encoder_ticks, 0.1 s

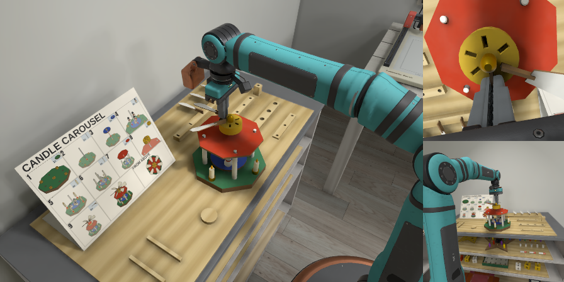R joints 15 2 92 -1 88 -9, 649 -159 218, -4 -1 -100, 10 99 -2, 3. Base. Camera 323 521 834, 34 -63 -70, -88 -48 0
2215,2068,3093,2034,3049,1947,3,0,0,2048

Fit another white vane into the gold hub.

2218,2071,3098,2041,3049,1932,0,0,0,2048
